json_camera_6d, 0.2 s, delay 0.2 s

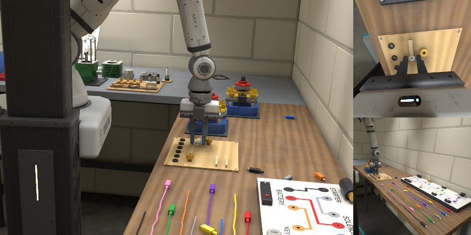R 64 68 1383, -4 96 28, 99 7 -11, 23. Base. Camera 473, 4 -96 -28
{"arm": {"position": [0.064, 0.068, 1.383], "rotation": [0.126, -0.277, 0.953, 0.991, 0.071, -0.110], "gripper": 0.023}, "base": [0.000, 0.000, 0.000]}

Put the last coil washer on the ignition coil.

{"arm": {"position": [0.064, 0.068, 1.383], "rotation": [0.126, -0.277, 0.953, 0.991, 0.071, -0.110], "gripper": 0.000}, "base": [0.000, 0.000, 0.000]}
